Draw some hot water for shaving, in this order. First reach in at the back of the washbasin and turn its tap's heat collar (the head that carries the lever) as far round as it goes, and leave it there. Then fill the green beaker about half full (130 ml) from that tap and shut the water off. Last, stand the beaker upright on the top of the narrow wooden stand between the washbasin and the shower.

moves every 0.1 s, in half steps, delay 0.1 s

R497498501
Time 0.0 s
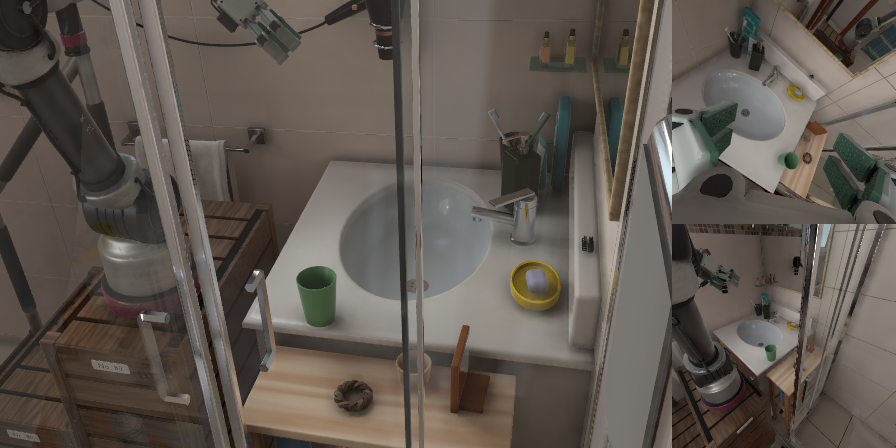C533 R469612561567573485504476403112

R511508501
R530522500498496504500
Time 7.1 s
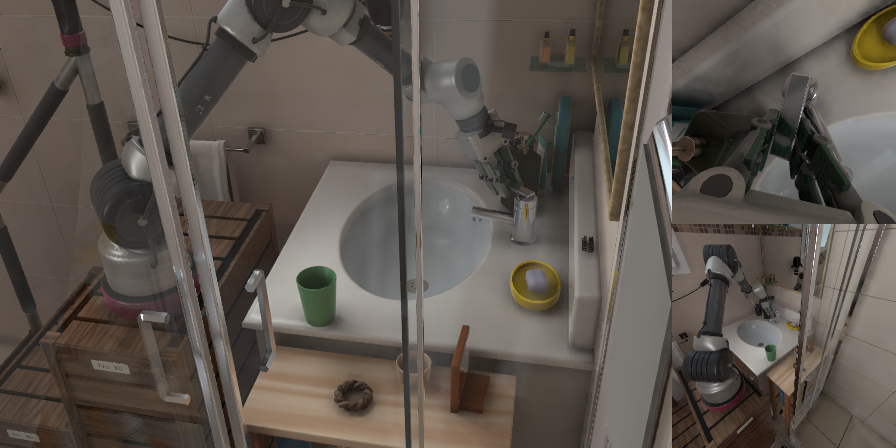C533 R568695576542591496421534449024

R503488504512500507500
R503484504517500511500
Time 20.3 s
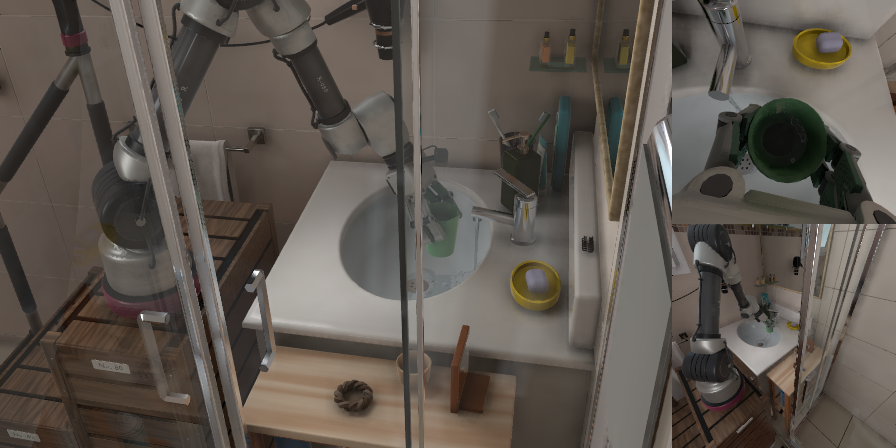C533 R533702549545585473448501415069

R508490393498514499500
R508494393498514499500
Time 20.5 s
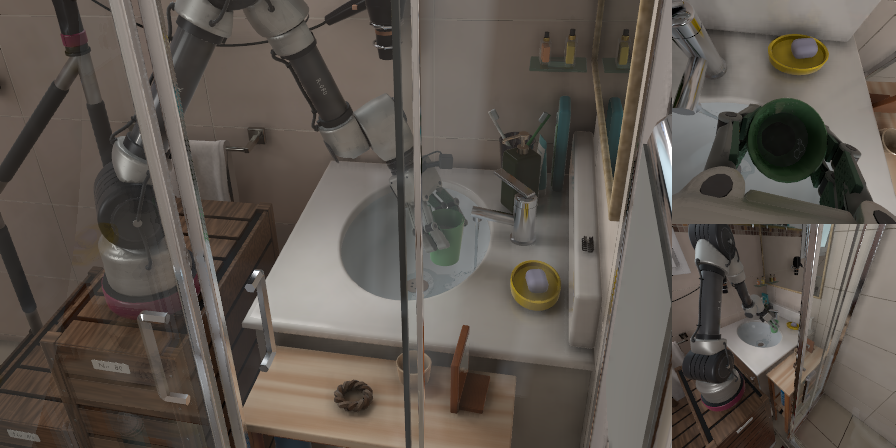C533 R535701538544585471444500417069

R506494396500514500500
R507498404500512500500
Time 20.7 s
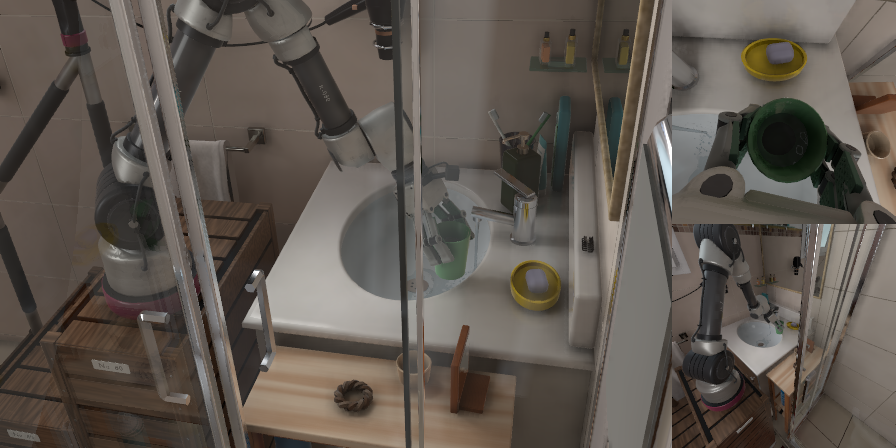C533 R535701527542585469440500420069

R505504423498510499500
R504512447498508499500
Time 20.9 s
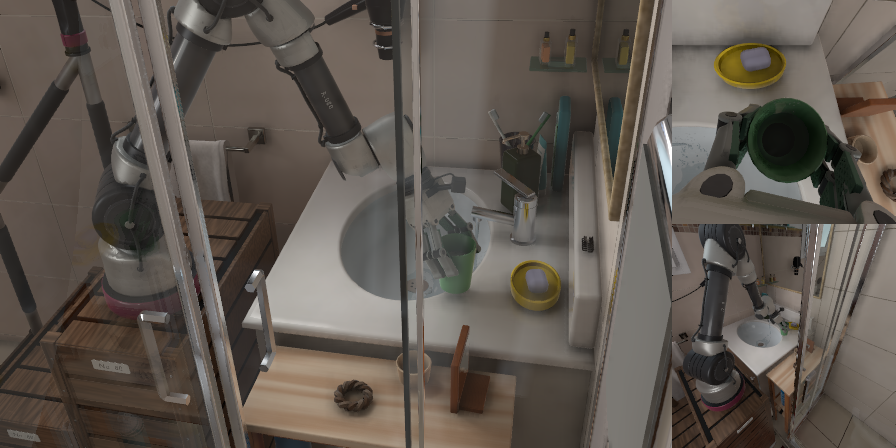C533 R536702518541585467437500422069

R500518470
R500522487
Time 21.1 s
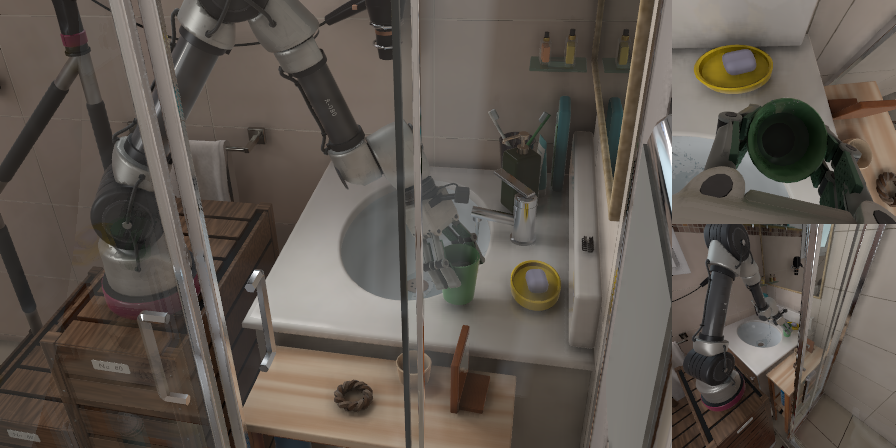C533 R537705514541585466435500424069

R497518496
R498512499500500500525
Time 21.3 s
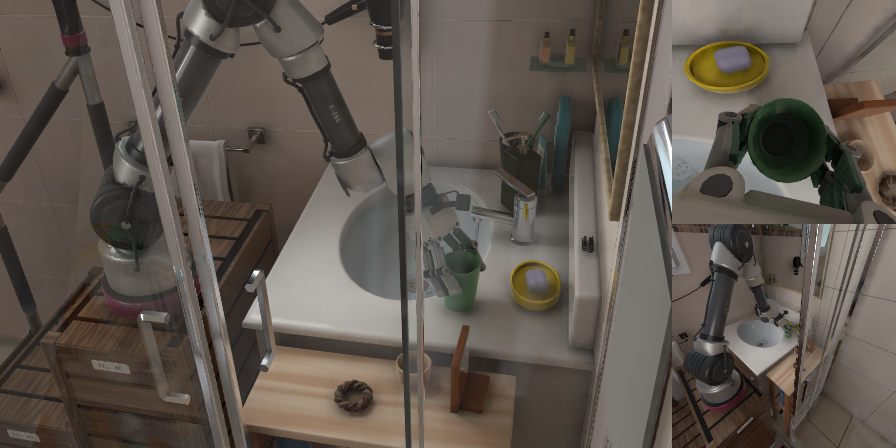C533 R537707514541585466435500424069

R497504501
hold
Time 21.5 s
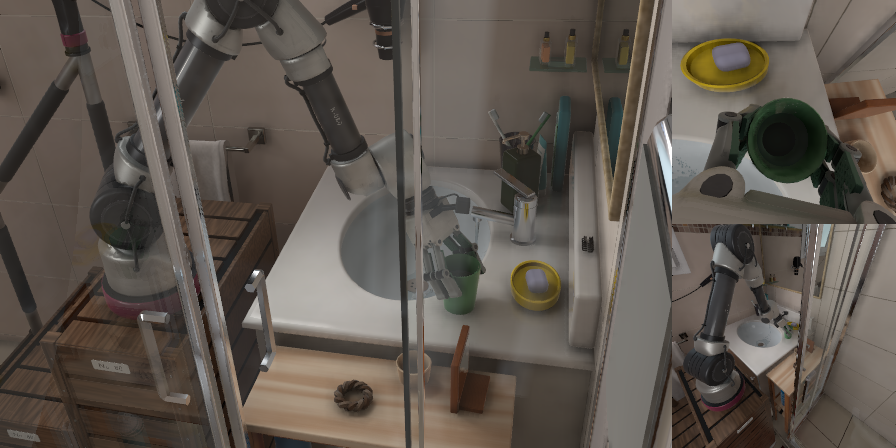C533 R537707514541585465435500424069

hold
hold
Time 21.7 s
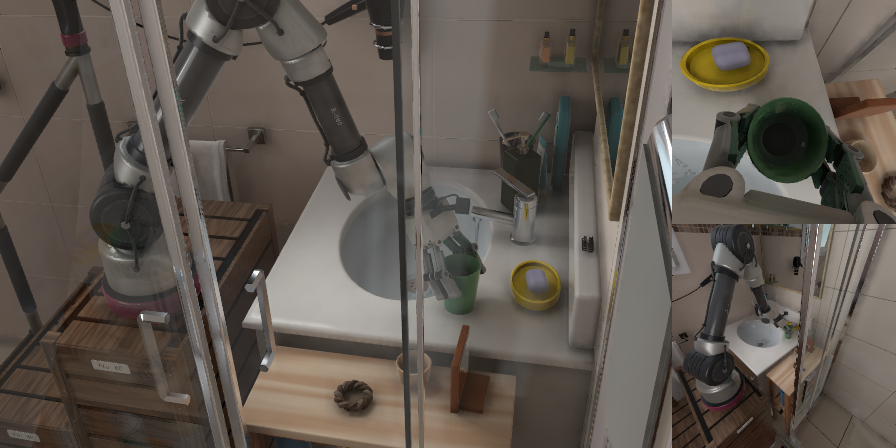C533 R537708514541585466435500424090

hold
hold
